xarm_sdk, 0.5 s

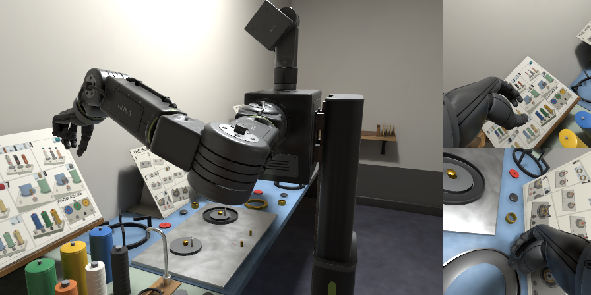R 454 -375 56, -22 -26 -94, 60 72 -34, 10, tips 12 28 104, 19 50 105, 5 50 105, -8 34 56, -18 33 50. L 439 380 400, 34 -9 -94, -91 24 -35, 22, tips 13 -22 104, 20 -56 105, 5 -56 105, -8 -34 55, -18 -33 50. Base. Camera -121 932 555, 35 -91 -21, -93 -36 0
right.set_servo_cartesian([454.4, -375.0, 55.6, -160.0, 0.1, 140.5])
right.set_gripper_position(104)
right.move_thumb(12.4, 27.7, 104.4)
right.move_index(19.5, 50.0, 104.8)
right.move_middle(5.2, 50.5, 104.8)
right.move_ring(-8.4, 33.9, 55.6)
right.move_little(-17.6, 33.1, 49.8)
left.set_servo_cartesian([439.4, 379.8, 399.6, -159.6, 0.2, -104.9])
left.set_gripper_position(228)
left.move_thumb(12.6, -22.1, 104.4)
left.move_index(19.7, -56.4, 105.4)
left.move_middle(5.2, -56.3, 105.4)
left.move_ring(-8.5, -33.6, 55.0)
left.move_little(-18.1, -32.9, 49.6)
base.move(0.0, 0.0, 0.0)

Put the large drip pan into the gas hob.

right.set_servo_cartesian([454.9, -374.8, 23.4, -160.0, 0.1, 140.5])
right.set_gripper_position(102)
right.move_thumb(12.5, 27.6, 104.4)
right.move_index(19.4, 49.2, 105.1)
right.move_middle(4.5, 49.8, 104.7)
right.move_ring(-8.4, 34.0, 54.9)
right.move_little(-18.2, 33.1, 49.3)
left.set_servo_cartesian([439.4, 379.6, 399.7, -159.6, 0.1, -104.9])
left.set_gripper_position(226)
left.move_thumb(12.8, -22.3, 104.4)
left.move_middle(5.5, -56.6, 104.7)
left.move_ring(-8.5, -33.6, 54.7)
left.move_little(-17.9, -32.9, 49.7)
base.move(0.1, 0.1, 0.0)
